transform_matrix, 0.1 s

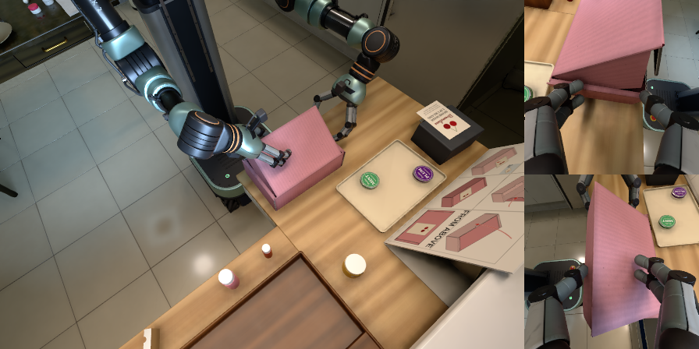R 503 -51 142, 0 67 -75, 100 -3 -2, 65, tips 0 -42 146, 12 40 147, -12 40 146. L 510 114 86, 0 -68 -74, -100 -7 6, 79, tips 0 49 145, 12 -47 146, -12 -47 146. Base. Camera 858 -267 731, -45 21 -87, 58 80 -11
right matrix: 0.041 0.999 0.004 0.503 0.745 -0.034 0.666 -0.051 0.665 -0.024 -0.746 0.142; gripper: 0.065; thumb: 0.000 -0.042 0.146; index: 0.012 0.040 0.147; middle: -0.012 0.040 0.146
left matrix: 0.090 -0.996 0.001 0.510 -0.734 -0.067 -0.676 0.114 0.673 0.060 -0.737 0.086; gripper: 0.079; thumb: 0.000 0.049 0.145; index: 0.012 -0.047 0.146; middle: -0.012 -0.047 0.146
base: 0.000 0.000 0.000

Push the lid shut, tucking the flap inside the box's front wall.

right matrix: 0.004 0.999 0.046 0.503 0.741 -0.034 0.670 -0.052 0.671 0.031 -0.741 0.136; gripper: 0.049; thumb: 0.000 -0.037 0.145; index: 0.012 0.039 0.147; middle: -0.012 0.039 0.146
left matrix: 0.103 -0.995 -0.013 0.509 -0.739 -0.067 -0.671 0.114 0.666 0.079 -0.742 0.081; gripper: 0.080; index: 0.012 -0.049 0.147; middle: -0.012 -0.047 0.147
